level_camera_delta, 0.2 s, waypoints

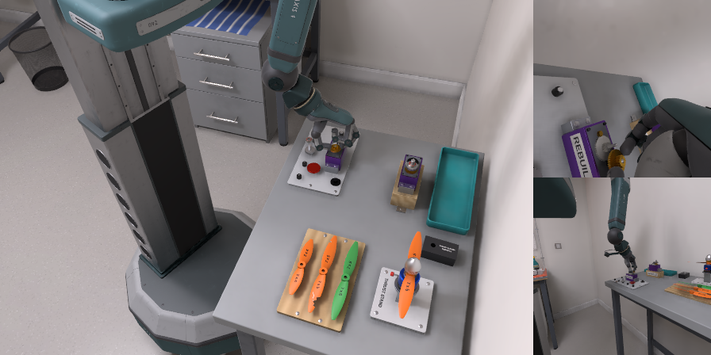R 110 789 776, 4 96 -26, 100 -2 9, 9, tips 18 29 107, 18 63 108, 6 44 63. Base. Camera 844, -5 75 66, 100 6 0

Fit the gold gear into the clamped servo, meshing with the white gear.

R500505500500500500491t500504498i501494497m500500500 B500500500
